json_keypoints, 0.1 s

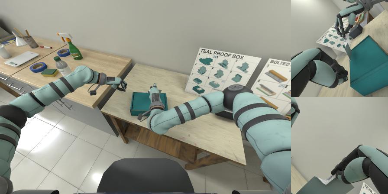R 484 -35 176, 82 1 -57, 57 1 82, 0, tips 8 38 103, 16 36 103, 3 45 105. L 514 126 143, 8 -38 -92, -20 90 -39, 0, tips 12 -34 103, 18 -41 105, 4 -41 104. Base. Head 0 48. Camera 104 2 592, 62 0 -78, 0 -100 0
{"right": {"points": [385.4, -35.6, 243.7, 478.5, -34.6, 167.3, 489.8, -34.4, 183.8], "thumb": [8.2, 37.8, 102.6], "index": [16.0, 35.9, 103.1], "middle": [2.5, 45.2, 104.7]}, "left": {"points": [503.9, 172.0, 253.2, 511.9, 135.4, 138.7, 515.9, 117.4, 146.5], "thumb": [12.0, -34.1, 103.5], "index": [18.3, -41.1, 105.2], "middle": [3.6, -40.7, 104.3]}, "base": [0.0, 0.0, 0.000], "head": [0.001, 0.836]}

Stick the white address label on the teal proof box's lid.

{"right": {"points": [393.4, -43.7, 239.3, 485.7, -32.2, 162.8, 497.0, -30.7, 179.3], "thumb": [20.3, 48.7, 98.5], "index": [16.4, 29.1, 99.9], "middle": [3.7, 39.3, 101.5]}, "left": {"points": [504.0, 171.3, 253.4, 511.8, 134.8, 138.9, 515.9, 116.8, 146.6], "thumb": [11.8, -36.6, 102.4], "index": [18.2, -39.9, 104.1], "middle": [3.8, -40.0, 104.4]}, "head": [0.004, 0.836]}
